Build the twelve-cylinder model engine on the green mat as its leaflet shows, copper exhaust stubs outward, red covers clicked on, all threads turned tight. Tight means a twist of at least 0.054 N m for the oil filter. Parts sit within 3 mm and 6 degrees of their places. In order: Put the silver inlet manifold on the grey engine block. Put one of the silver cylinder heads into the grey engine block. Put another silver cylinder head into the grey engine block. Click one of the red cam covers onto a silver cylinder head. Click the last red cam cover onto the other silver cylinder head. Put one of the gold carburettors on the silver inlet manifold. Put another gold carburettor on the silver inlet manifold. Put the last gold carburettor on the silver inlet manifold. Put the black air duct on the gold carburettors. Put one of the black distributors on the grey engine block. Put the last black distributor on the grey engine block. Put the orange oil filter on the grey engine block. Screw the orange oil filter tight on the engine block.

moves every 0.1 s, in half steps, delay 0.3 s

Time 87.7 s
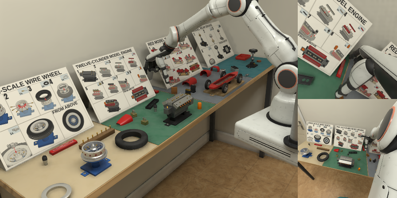C522 R504635661500600501422499563097t521486676i522647677m509562605r486557594l470555585e593529570

hold
hold
hold
hold
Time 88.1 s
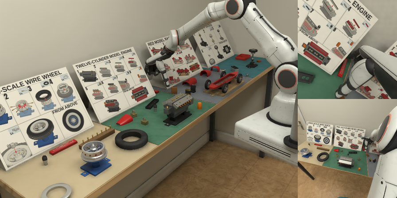C522 R504641662500600500420500559097t521486676i522647677m509562605r486557594l470555585e592532573

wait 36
R495500503500498500500
R485504507500496500500
R481508511
R483510515
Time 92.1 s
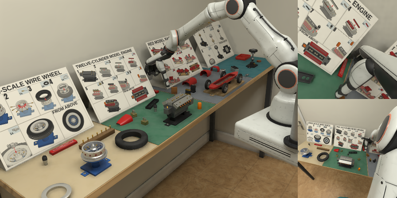C522 R504641662500600500420500559097t521486676i522647677m509562605r486557594l470555585e592532573

R481510515500500500500
R479512516
R480516518
R483520516
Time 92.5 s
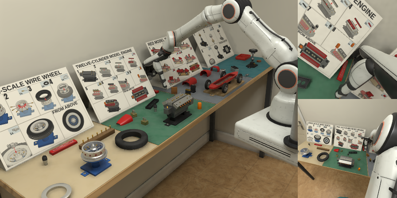C522 R499643665500600500419500558097t521486676i522647677m509562605r486557594l470555585e589536576

R491522509
R497522503
R501522502
R500518500
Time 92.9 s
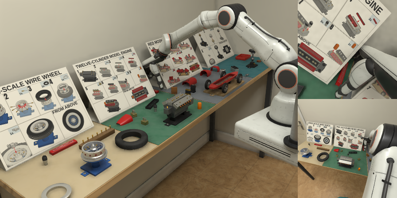C522 R495647668501600499418501558097t521486676i522647677m509562605r486557594l470555585e586543579

R502514499
R502510499
R502506499
hold
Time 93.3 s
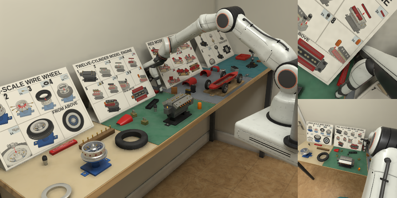C522 R494652669500600500418501558097t521486676i522647677m509562605r486557594l470555585e585546581

hold
hold
Ri500499500
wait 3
Rt500501500
hold
Ri500497501
Ri500496501
